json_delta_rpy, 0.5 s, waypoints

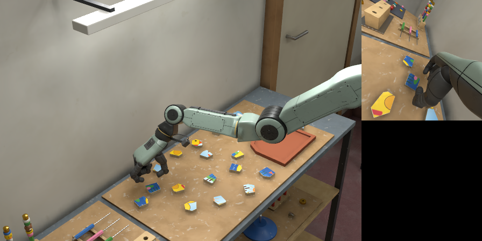R 713 335 50, -1 -1 -100, 39 92 -2, 29, tips 22 23 129, 22 90 130, 8 53 89, -13 48 80. Base. Camera -359 1302 1227, 58 -61 -54, -74 -68 -2

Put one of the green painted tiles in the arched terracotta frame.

{"arm": {"position": {"x": -16.8, "y": 6.5, "z": -16.7}, "rotation": {"roll": 0.6, "pitch": -0.9, "yaw": 0.0}, "thumb": {"thumb_x": -0.1, "thumb_y": 0.6, "thumb_z": -0.7}, "index": {"index_x": -0.3, "index_y": -0.5, "index_z": 0.0}, "middle": {"middle_x": 0.0, "middle_y": -0.1, "middle_z": -0.4}, "ring": {"ring_x": -0.1, "ring_y": -0.1, "ring_z": -0.7}}}
